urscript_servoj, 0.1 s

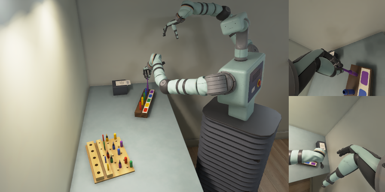R joints 142 40 -89 80 -110 101 -142, 490 20 496, 0 0 -100, 100 0 0, 81, tips 13 -10 103, 18 89 104, 3 90 105. L joints 73 18 -37 63 58 -91 63, 667 36 157, 0 0 -100, -99 14 0, 0, tips 13 -31 105, 20 -43 106, 6 -44 106. Torso joints 239. Base. Camera -313 1270 934, 55 -66 -51, -78 -63 -2
servoj([2.4806, 0.7021, -1.5537, 1.3961, -1.9183, 1.7682, -2.4774]) # right
rq_move(0) # right
set_thumb([0.013, -0.010, 0.103]) # right
set_index([0.018, 0.089, 0.104]) # right
set_middle([0.003, 0.090, 0.105]) # right
servoj([1.2827, 0.3107, -0.6509, 1.1001, 1.0085, -1.5814, 1.0938]) # left
rq_move(255) # left
set_thumb([0.013, -0.031, 0.105]) # left
set_index([0.020, -0.043, 0.106]) # left
set_middle([0.006, -0.044, 0.106]) # left
set_torso([0.239])
set_base([0.000, 0.000, 0.0000])

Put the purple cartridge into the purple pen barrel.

servoj([1.2706, 0.3078, -0.6572, 1.0987, 0.9952, -1.5642, 1.0914]) # left
set_thumb([0.013, -0.035, 0.104]) # left
set_index([0.020, -0.042, 0.105]) # left
set_middle([0.005, -0.041, 0.105]) # left
set_base([0.000, 0.000, -0.0003])
